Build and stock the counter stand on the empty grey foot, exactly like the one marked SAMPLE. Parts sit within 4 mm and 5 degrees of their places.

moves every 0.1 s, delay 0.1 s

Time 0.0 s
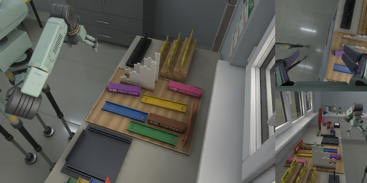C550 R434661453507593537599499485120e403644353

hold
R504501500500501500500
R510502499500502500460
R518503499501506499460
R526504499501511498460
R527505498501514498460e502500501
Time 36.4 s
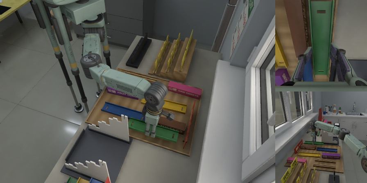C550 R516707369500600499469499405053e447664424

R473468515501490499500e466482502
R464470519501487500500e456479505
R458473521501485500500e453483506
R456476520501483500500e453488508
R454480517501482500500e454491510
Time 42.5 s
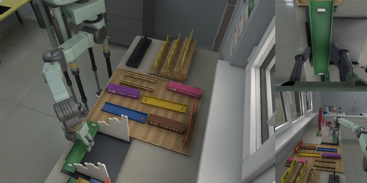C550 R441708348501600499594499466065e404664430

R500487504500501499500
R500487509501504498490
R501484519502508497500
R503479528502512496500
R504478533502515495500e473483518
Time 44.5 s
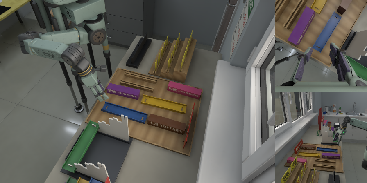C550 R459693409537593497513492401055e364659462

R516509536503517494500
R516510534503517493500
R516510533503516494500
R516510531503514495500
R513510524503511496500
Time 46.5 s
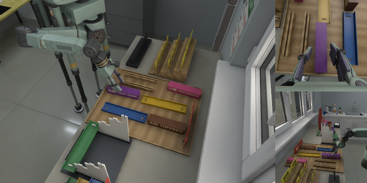C550 R477711433546588486471500404055e361657467

R509516497500500499500e506500491
R505509498
R501503500500500500485
R501501500
hold
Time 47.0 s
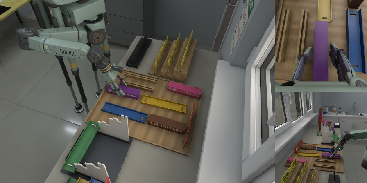C550 R479716432547587487472500404051e363657464

hold
hold
hold
R500496500
R499491499500500500497
R495486495500502500500
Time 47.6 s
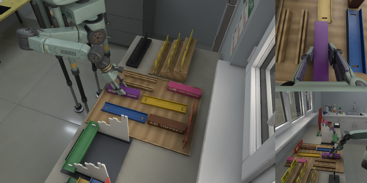C550 R479715432547587487472500404041e363657464

R489483490500506500500
R481479482500511500500
R475475476500515500500
R471474473500517500500
R470476472500518500500
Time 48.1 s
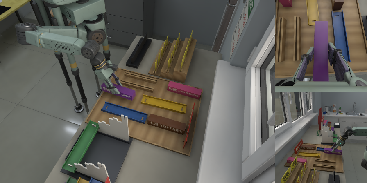C550 R470704423543587478454500411041e360652473

R471480474500518500500
R471483475500519500500e496494513
R472488477500519501500e496502506
R474492478500518501500e498499505
R474494478499518500500e499498506
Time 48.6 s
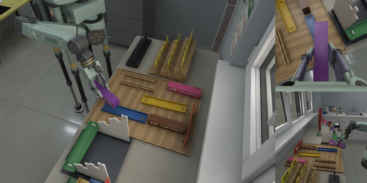C550 R454694409533588465426501432041e358649479

R474495477499519500500e498505500
R474496476500519500500e500503497
R476497473500518501500e504494496
R478496470500518501500e505500488
R479495466500519500500e507503482
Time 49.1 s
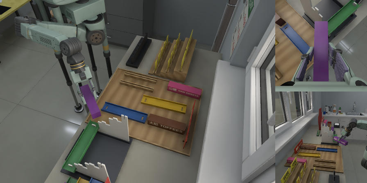C550 R441692395518588456408500462041e359650477

R484496462500519500500e512495479
R489496459499519501500e516497472
R496498459499518501500e519503466
R501501459499518500500e524500465
R506503459499518500500e529494466
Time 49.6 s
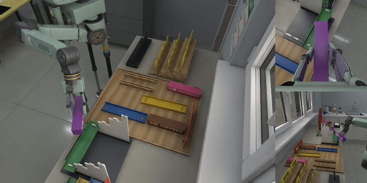C550 R434691374502588453400500496041e368650461

R509503459499519501500e532502462
R512505461500518501500e533511460
R513507464500516500500
R511506473499512500500
R508505483499508500500
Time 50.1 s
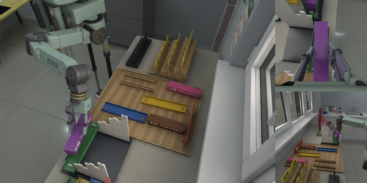C550 R439694353486588455404500529041e386652443

R504507492499504500500
R502509497
R501507500
R501504500
hold
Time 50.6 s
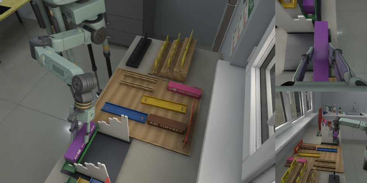C550 R441698350483588455406500534041e388653441

hold
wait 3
R500501501
R500503501499500500500
R499504501
R499505501
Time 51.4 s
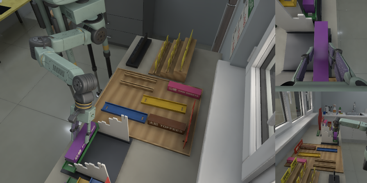C550 R441699350484587454406500534041e387654441

R500505500
R500505500
R500505500
R500506501
R500504500
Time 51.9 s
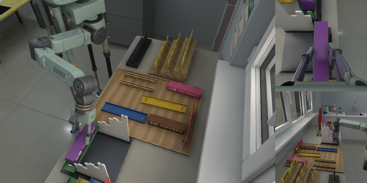C550 R441702350483587454406500534041e387655441

R500502500
hold
hold
hold
R500501500500500500513
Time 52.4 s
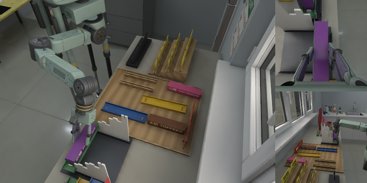C550 R441702350484587454406500534041e387656441

R500500500
hold
hold
hold
hold
R501494503
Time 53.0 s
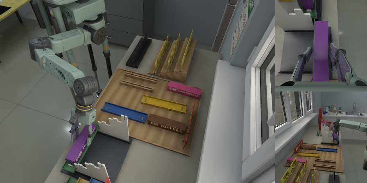C550 R441702350484587454406500534054e387655441

R503487507
R505477513500498500500
R508471519501495500512
R513471525502490500500
R518475530502486501500
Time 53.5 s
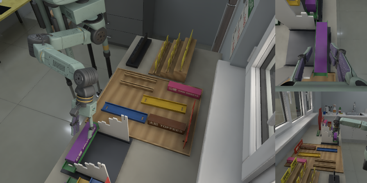C550 R444692357486588454404500529057e385649445

R520482530502484501500
R522487529502482501500
R525493527503481501500
R527498524503481501500
R530502521503482501500
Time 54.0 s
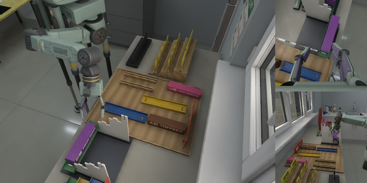C550 R456684373499589455400497496066e382647448

R531506519503482501500
R533508518502481501500
R534509518502482500500
R534508519502482500500
R534508520503481501500
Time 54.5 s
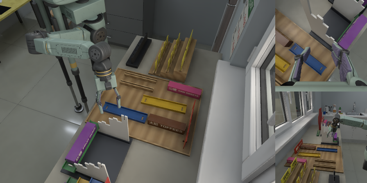C550 R474688384513591460408496462066e386650444

R532508521503482501500
R534508523502482501500
R535507523502482501500
R537508522502482501500e519510485
R539510521502482500500
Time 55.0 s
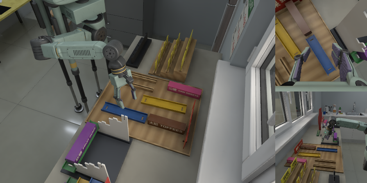C550 R492692396522593470426496433066e395654437

R541512522503481500500
R543512522503481501500
R545514522502481501500
R544515520502482501500
R541514518502484500500
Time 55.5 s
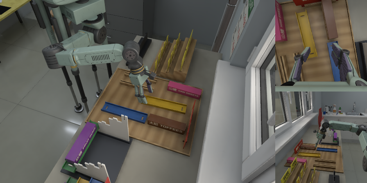C550 R516699408529594484455499411066e412659428

R533512515501488500500
R524511511501491500500
R513509504
R506509500
R502506499
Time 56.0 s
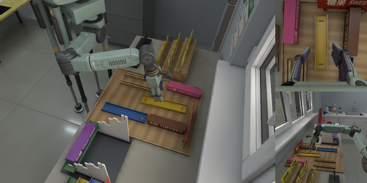C550 R529705414530595491471500404066e422662425

R501504500
R500502500
hold
hold
hold
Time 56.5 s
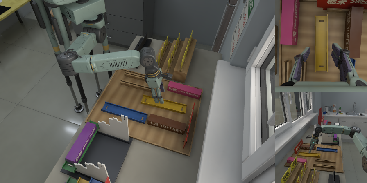C550 R530707414531595491470500404066e422663425

hold
R502505500500499500500
R504511499
R506519497
R508525497
R507523497
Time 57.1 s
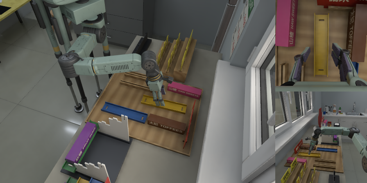C550 R532714413531595491471500404066e424666424

R506517498
R503509499
R501504500499500500482
R501501500
R501501500
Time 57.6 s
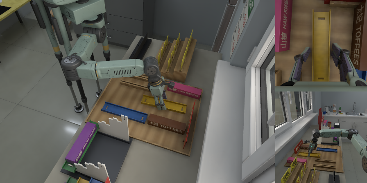C550 R534719412530595491471500404062e425668424

hold
hold
hold
R500495500500500500492
R498490499
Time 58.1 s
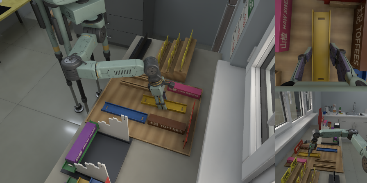C550 R534719412531595491471500404053e425668424

R493487498500502500500
R485484496500505500500
R474478492501509500504
R466472490501512500500
R461469489500514500500
